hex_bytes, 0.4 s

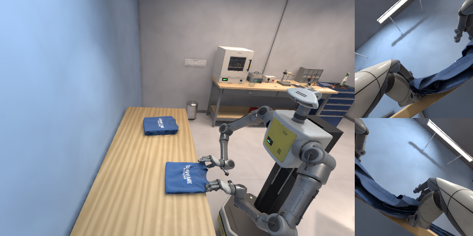R 258 937 904, -91 42 -6, -42 -91 -3, 46, tips 14 24 134, 25 112 135, 6 62 136, -11 63 132. L 271 938 697, -90 42 -6, 42 91 3, 10, tips 16 -34 135, 25 -59 136, 6 -62 136, -11 -62 131. Base. Camera 963, 4 50 86, 100 -7 0

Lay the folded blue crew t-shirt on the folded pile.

801815806800800800A548078358018008008008017AD7F780079C7FE7FF7E2800800800800FFF8067F18007FC8347F08018507FC80085B803800800800
